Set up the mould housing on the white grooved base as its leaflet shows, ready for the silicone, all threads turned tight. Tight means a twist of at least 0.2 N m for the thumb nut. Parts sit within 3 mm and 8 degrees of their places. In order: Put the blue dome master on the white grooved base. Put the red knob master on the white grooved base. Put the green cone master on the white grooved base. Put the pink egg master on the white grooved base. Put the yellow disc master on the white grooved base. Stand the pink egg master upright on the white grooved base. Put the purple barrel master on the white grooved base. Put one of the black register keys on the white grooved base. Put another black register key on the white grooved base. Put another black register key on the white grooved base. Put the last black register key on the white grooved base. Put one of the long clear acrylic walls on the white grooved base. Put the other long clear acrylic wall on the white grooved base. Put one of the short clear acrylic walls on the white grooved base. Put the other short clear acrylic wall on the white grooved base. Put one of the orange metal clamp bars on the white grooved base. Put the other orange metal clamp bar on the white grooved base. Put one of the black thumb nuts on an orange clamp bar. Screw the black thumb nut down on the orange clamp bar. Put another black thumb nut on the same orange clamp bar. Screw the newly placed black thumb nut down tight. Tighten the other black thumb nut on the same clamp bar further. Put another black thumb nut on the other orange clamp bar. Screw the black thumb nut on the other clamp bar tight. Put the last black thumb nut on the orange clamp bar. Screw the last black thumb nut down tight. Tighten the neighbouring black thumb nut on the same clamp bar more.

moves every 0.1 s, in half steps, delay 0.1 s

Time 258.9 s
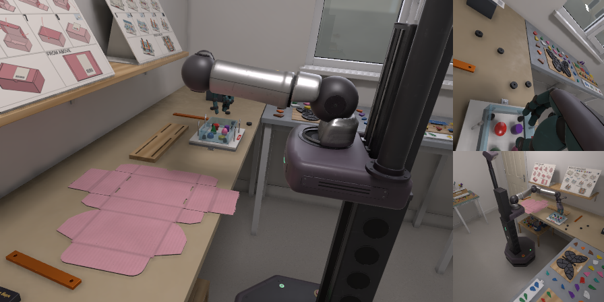C525 R499601565506600495566500575040t515512627i522585628m505551610r490540566l478539559e483543456

Rt500475497i494521496m501494467
Ri495510497m501499481
Rm500500492
Rm500500496
Rm500500498
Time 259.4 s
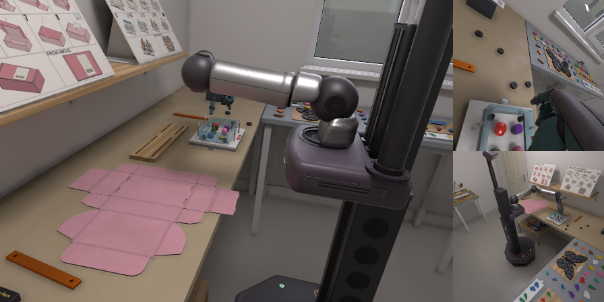C525 R499601565506600495566500575071t515488623i516606624m506543575r490540566l478539559e483543456

hold
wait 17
R505498482t500515502i499490502
R506498463t500518498i499489501
R509498435t500516496i499487500
R514498413502500501500t500511488i500488492
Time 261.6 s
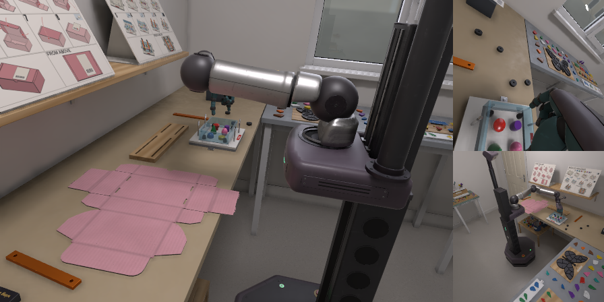C525 R499600561506600495566500575051t515503623i515595625m506544574r490540566l478539559e483542454

R516498391t501510485i501487485e491492392
R519498377501498503500t502511488i502489484e496492377
R519498368t501506493i502491490
R521496364501498503500t500503498i500497497
R521496364t500501499i500499499
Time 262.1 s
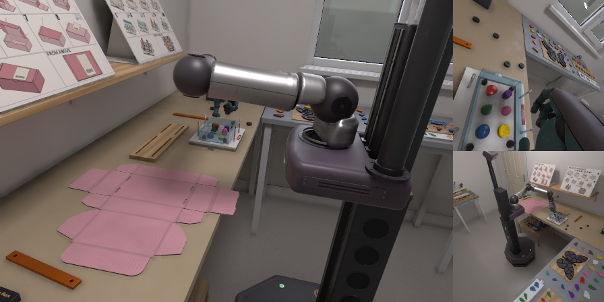C525 R502600535504600496565500576026t516518606i517575608m506544574r490540566l478539559e482539426

R520498366502500501500t500503499i500498499m500500499e531492361
R520498371t500501500i500499500m500500499e539502369
R520498380500500500500t500503500i500496500r500500499l501500499e544506376
R518498395t500506499i501493498m500500497r500500497l501501498e545502391
R516500413499498502500t500499500i500501500m500500501r500500501l500500501e543500412
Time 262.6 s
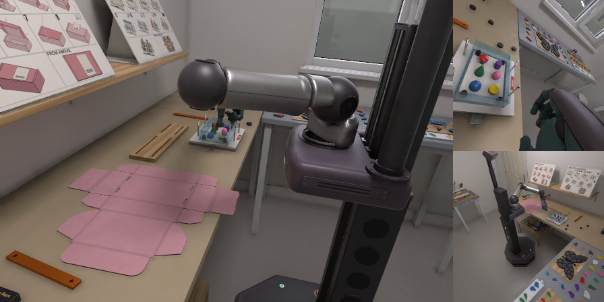C525 R506600509503600497565500576020t516522606i517571607m506544573r490540565l479539558e490538399

R512500434i499503501l500500501
R509500453m500500502r500500502
R506498471
hold
hold
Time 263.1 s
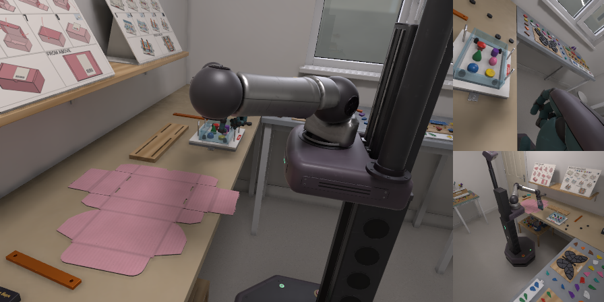C525 R507600499503600497564500577024t516519606i516574608m506544574r490540566l479539559e495538390

hold
hold
hold
hold
R503500504
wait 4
R502494501e500498500
R502484501e500488500
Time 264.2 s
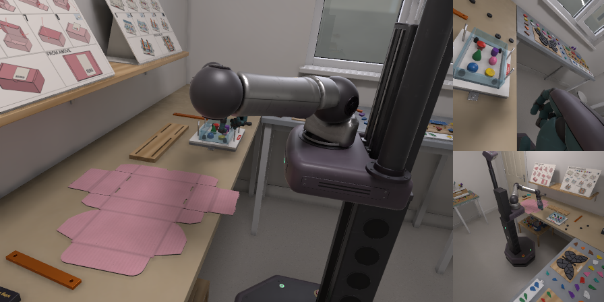C525 R507600499503600497564501577024t516519606i516574608m506544574r490540566l479539559e495538389

R502468501e500472500
R501454503e500458500
R503442504e501448498
R504446502e500450500
R504446502e501448498
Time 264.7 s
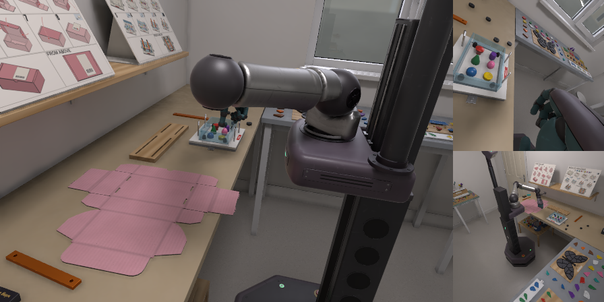C525 R507593499503600497564501577024t516519606i516574608m506544574r490540566l479539559e495532389

R502452501e500452500
R502454501e500454500
R502454501e500456500
R502454501e500456500
R504454502e500456500
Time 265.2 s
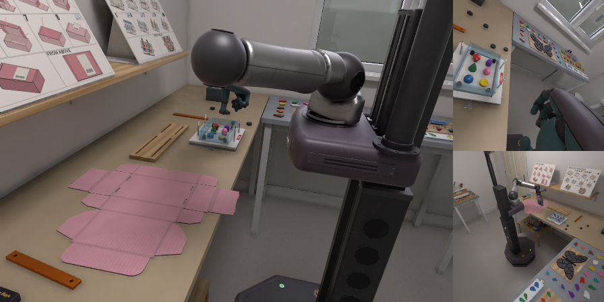C525 R507582499503600497564501577024t516519606i516574608m506544574r490540566l479539559e495522389

R504456502e500456500
R504456502e500456500
R502458501e500458500
R502458501e500458500
R502456501e500458500
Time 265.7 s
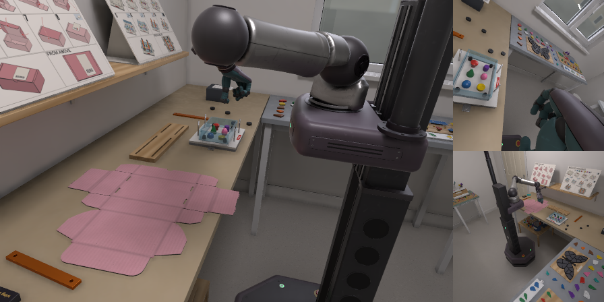C525 R507573499503600497564501577024t516519606i516574608m506544574r490540566l479539559e495512389

R502456501e500458500
R504456502e500458500
R504460502e500460500
R503460504e498462499
R501454503e498454499
